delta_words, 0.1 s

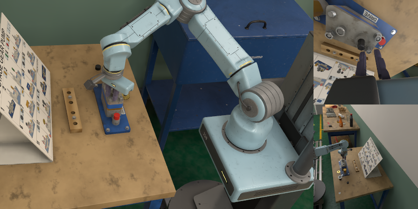R 8 961 1006, -1 100 -1, 83 0 -56, 19. Camera 1071, 12 69 71, 98 -17 0

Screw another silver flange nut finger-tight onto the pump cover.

R left 3 down 1 near 1 ccw 16 open 1
